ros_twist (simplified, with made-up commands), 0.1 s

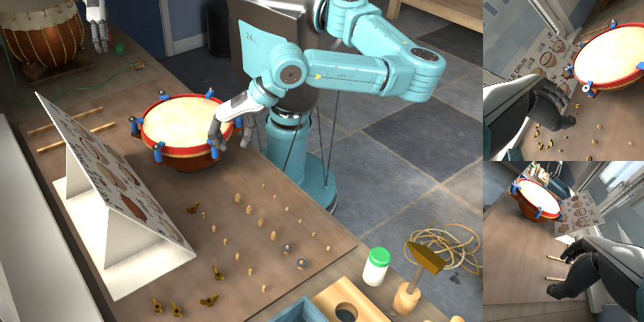R 498 -330 211, 0 0 -100, 62 79 0, 60, tips 15 9 124, 21 84 125, 4 84 125. L 547 271 197, 1 0 -100, -75 67 -1, 29, tips 14 -25 125, 24 -68 125, 6 -69 126. Base. Camera 1046 800 790, -52 -53 -67, -71 71 -1

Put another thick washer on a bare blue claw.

right_twist: {linear: {x: 0.000, y: 0.000, z: 0.000}, angular: {x: 0.00, y: 0.00, z: 0.00}}
right_gripper: {position: 0.060}
right_thumb: {thumb_x: 0.000, thumb_y: 0.000, thumb_z: 0.000}
right_index: {index_x: 0.000, index_y: 0.000, index_z: 0.000}
right_middle: {middle_x: 0.000, middle_y: 0.000, middle_z: 0.000}
left_twist: {linear: {x: 0.038, y: 0.250, z: -0.108}, angular: {x: -0.01, y: 0.02, z: -0.28}}
left_gripper: {position: 0.029}
left_thumb: {thumb_x: 0.000, thumb_y: 0.000, thumb_z: 0.000}
left_index: {index_x: 0.000, index_y: 0.000, index_z: 0.000}
left_middle: {middle_x: 0.000, middle_y: 0.000, middle_z: 0.000}
cmd_vel: {linear: {x: 0.000, y: 0.000}, angular: {z: 0.00}}
